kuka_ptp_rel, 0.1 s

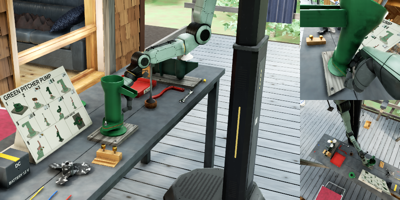R joints -57 6 76 4 -44 17, 343 487 857, -17 17 -97, 72 69 0, 10, tips 22 35 129, 23 77 131, 8 52 90, -13 48 80. Torso joints 843. Base. Camera -607 2273 1761, 38 -84 -38, -91 -41 1

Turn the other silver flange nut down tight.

PTP_REL {A1 0.01, A2 0.04, A3 -0.06, A4 0.02, A5 0.01, A6 -0.02}
GRIP(10.7)
